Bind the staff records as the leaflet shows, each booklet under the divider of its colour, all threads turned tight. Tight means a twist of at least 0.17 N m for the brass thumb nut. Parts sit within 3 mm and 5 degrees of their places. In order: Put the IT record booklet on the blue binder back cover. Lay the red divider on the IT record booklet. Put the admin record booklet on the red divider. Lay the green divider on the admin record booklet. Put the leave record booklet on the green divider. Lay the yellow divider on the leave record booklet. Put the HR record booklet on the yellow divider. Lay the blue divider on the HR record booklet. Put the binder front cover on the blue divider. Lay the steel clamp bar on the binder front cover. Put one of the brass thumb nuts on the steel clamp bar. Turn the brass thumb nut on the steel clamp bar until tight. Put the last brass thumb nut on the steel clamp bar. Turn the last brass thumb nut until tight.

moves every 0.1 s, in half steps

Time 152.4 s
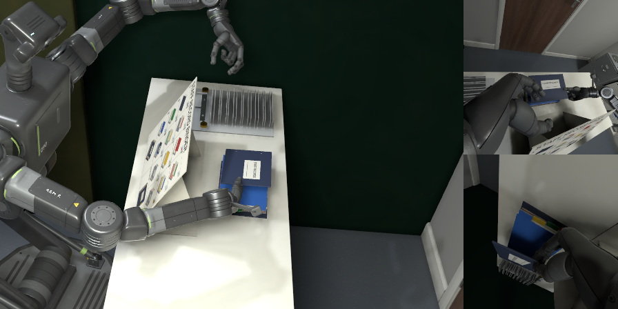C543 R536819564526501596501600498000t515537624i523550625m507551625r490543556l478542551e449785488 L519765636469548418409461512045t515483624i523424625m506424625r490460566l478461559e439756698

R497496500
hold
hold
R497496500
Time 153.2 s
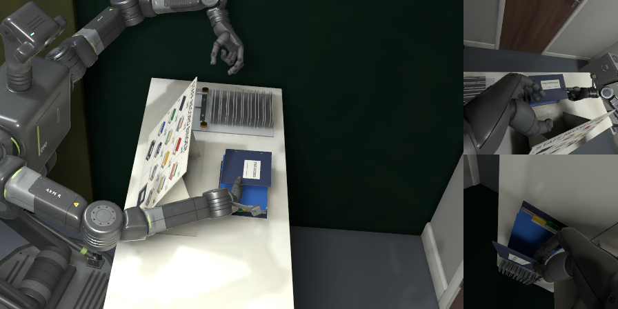C543 R536819564526501596501600498000t515538624i523550626m507552625r490543556l478542551e449784488 L519765636469548418409461512045t515483624i523424625m506424625r490460566l478461559e440758698

hold
R497496500502500499500e501500502 Le506520498
Re501496502 Le508522497
Le508526497
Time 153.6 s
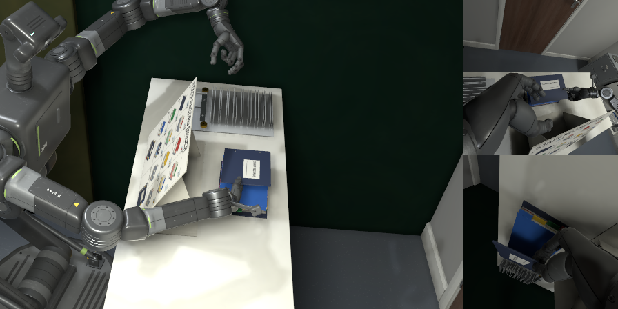C543 R536819564526501596501600499000t515538624i523550626m506552625r490543556l478542551e449784488 L519765636469548418409461512045t515483624i523424625m506424625r490460566l478461559e441762698

Re502498503 Le509522496
Le511522494
Le512524493
Le512522493
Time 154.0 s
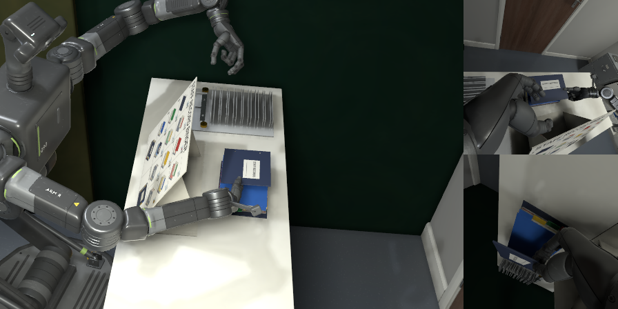C543 R536819564526501596501600499000t515538624i523550626m506552625r490543556l478542551e449784488 L520765636469548418409461512045t515483624i523424625m506424625r490460566l478461559e443766697

Le511530492
Le511530492
Le513530490
Le516532488
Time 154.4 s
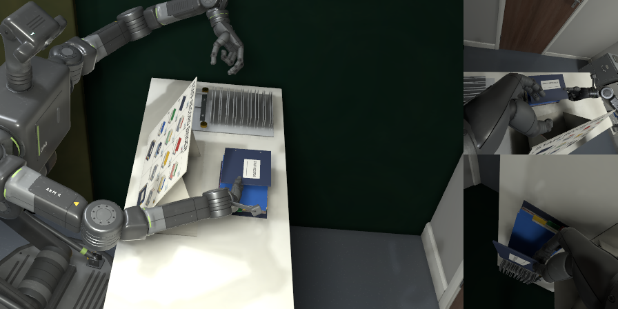C543 R536819564526501596501600499000t515538624i523550626m506552625r490543556l478542551e449784488 L519765636469548418409461512045t515483624i523424625m506424625r490460566l478461559e445772696

Le521532484
Le521536482
Le523540478
Le527542473
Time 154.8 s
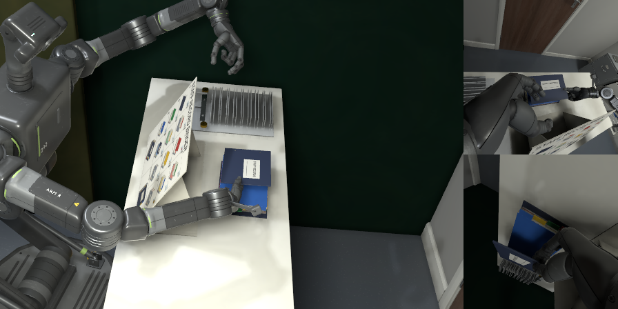C543 R536819564526501596501600499000t515538624i523550626m506552625r490543556l478542551e449784488 L520765636469548418409461512045t515483624i523424625m506424625r490460566l478461559e449778692

Le529544469
Le533544463
L496498498500500500500e531540462
Le521524474
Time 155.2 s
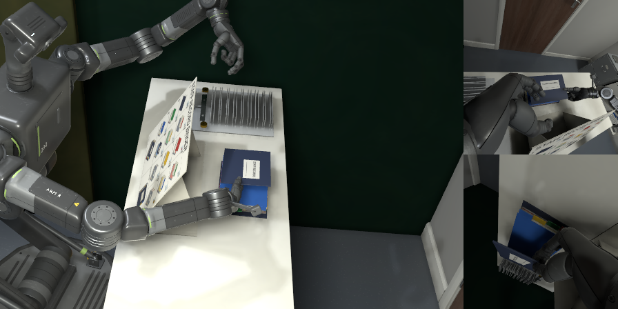C543 R536819564526501596501600499000t515538624i523550626m506552625r490543556l478542551e449784488 L520765636469548418409461512045t515483624i523424625m506424625r490460566l478461559e455786686

hold
Rt504522491
hold
hold
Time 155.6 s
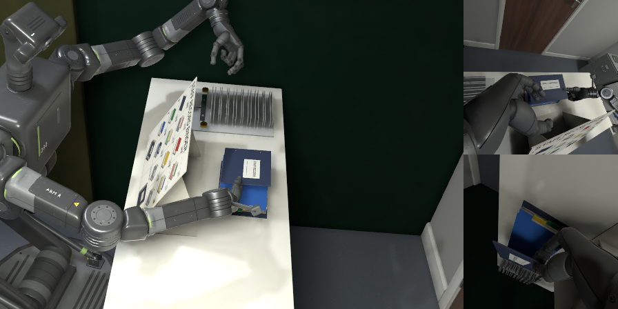C543 R536819564526501596501600499000t515538624i523550626m506552625r490543556l478542551e449784488 L519765636469548418409461512045t515483624i523424625m506424625r490460566l478461559e456788685

R497510500504500505500 L491514514509500496500
R497520502504500509500 L482534533520502490500
R495524504 L472558553535502484500
R497518502502500503500 L466572565543502481500
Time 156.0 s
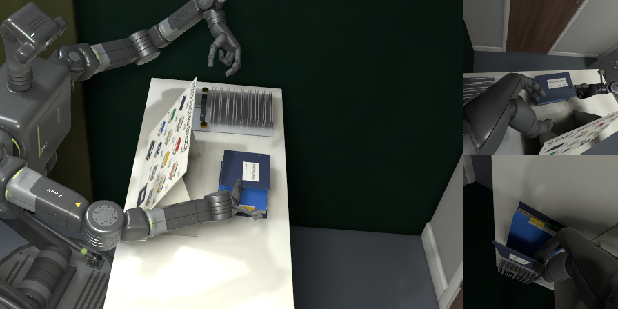C543 R536822565526500597497600501000t515538624i523550626m506552625r490543556l478542551e450786490 L517771642471559424407465508045t515483624i523424625m506424625r490460566l478461559e450788689

R497514500 L461580571548504477500
R498508497501500502500 L460582570549504479500e421514541
R499502498 L461584569550504477500e429534525
R502502499 L462586570549504479500e437558509
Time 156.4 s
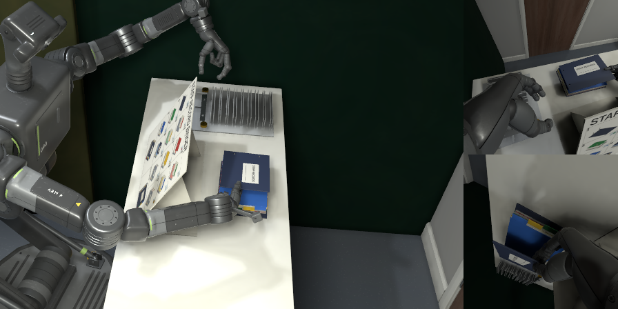C543 R536824565526500597496600501000t515538624i523550626m506552625r490543556l478542551e450787491 L510788656481583447402478501045t515483624i523424625m506424625r490460566l478461559e435791697

R500502497 L461590571549504479500
R498498497 L459590573550504477500
R494498495 L459592573550502477500
R493498498 L460594570549502479500
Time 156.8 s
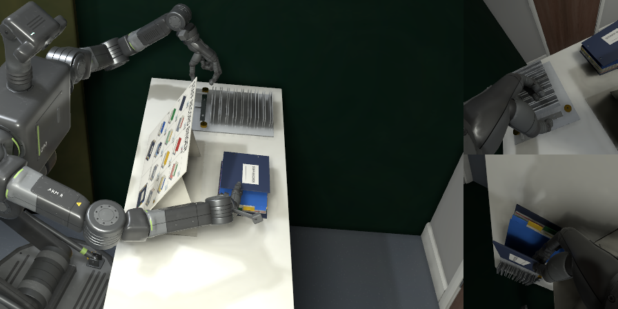C543 R536825565526500597496600501000t515538624i523550626m506552625r490543556l478542551e450787491 L504806672494597477400494498045t515483624i523424625m506424625r490460566l478461559e422805696

R493500500 L466598558540502483500
R497500502 L475598541530502487500
R500500503t503523490i498490496m500495498 L485588524518502494500
R503500500 L492570509
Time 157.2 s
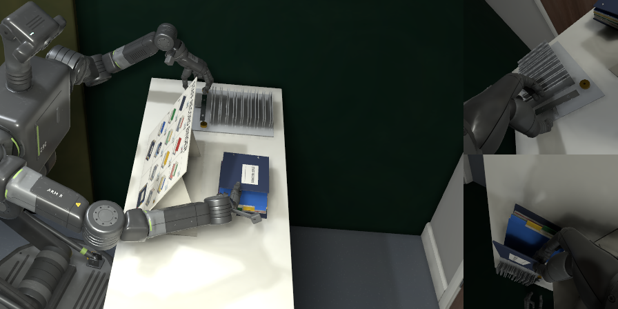C543 R535825565526500596496600501000t515538624i523550626m506552625r490543556l478542551e450788491 L500823681503600498400503499045t515483624i523424625m506424625r490460566l478461559e408819690

R502500499 L496542501503500500500
R498502497 L499518498
hold
R498500497 L499498498
